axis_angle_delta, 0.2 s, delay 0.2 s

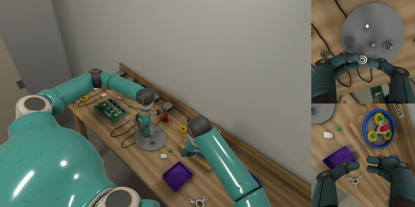R 464 -251 143, 33 -1 -94, 79 -55 28, 14, tips 0 -16 129, 12 15 130, -12 15 130. L 445 27 36, 0 0 -100, -43 -90 0, 15, tips 0 17 130, 12 -16 131, -12 -16 131. Base. Camera 11 -365 782, 58 45 -68, 67 -73 9

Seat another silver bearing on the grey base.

right thumb: 0.0 0.0 0.0; index: 0.0 0.0 0.0; middle: 0.0 0.0 0.0
left position: -0.1 0.0 -0.1; rotation: 0.59 -0.79 -0.18 0.2; gripper: 0.4; thumb: 0.0 -0.6 0.0; index: 0.0 0.5 0.0; middle: 0.0 0.6 0.0
